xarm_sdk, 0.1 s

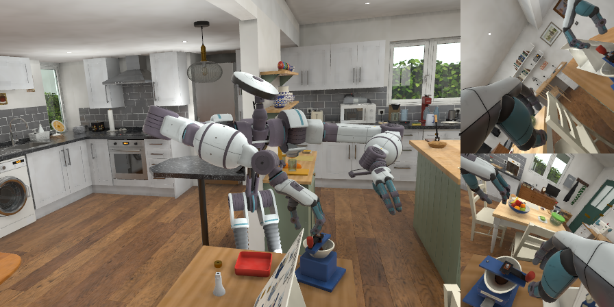R 763 -39 218, -4 10 -99, 77 64 4, 39, tips 21 28 153, 33 87 154, 9 88 154. L 744 297 231, 57 7 -82, -76 43 -49, 45, tips 21 -25 153, 33 -91 155, 9 -90 154. Base. Camera 1728 -460 691, -96 18 -20, 19 98 -5
right.set_servo_cartesian([763.1, -38.8, 218.1, 177.8, -5.8, 130.1])
right.set_gripper_position(275)
right.move_thumb(21.3, 28.5, 153.2)
right.move_index(33.4, 87.3, 154.3)
right.move_middle(9.0, 87.6, 154.0)
left.set_servo_cartesian([743.7, 296.6, 230.6, -149.1, 17.7, -109.6])
left.set_gripper_position(324)
left.move_thumb(21.3, -25.0, 153.2)
left.move_index(33.4, -90.9, 154.5)
left.move_middle(9.0, -90.4, 154.4)
base.move(0.0, 0.0, 0.0)

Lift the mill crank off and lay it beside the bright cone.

right.set_servo_cartesian([770.9, -29.0, 217.8, 179.3, -5.3, 132.1])
right.set_gripper_position(274)
right.move_thumb(21.3, 28.1, 153.2)
right.move_index(33.9, 87.4, 154.2)
right.move_middle(8.9, 88.3, 154.1)
left.set_servo_cartesian([743.5, 296.0, 230.8, -149.1, 17.7, -109.6])
left.set_gripper_position(325)
left.move_thumb(20.9, -24.8, 152.7)
left.move_index(33.6, -90.5, 153.8)
left.move_middle(8.8, -90.4, 154.0)
base.move(0.1, 0.0, 0.0)
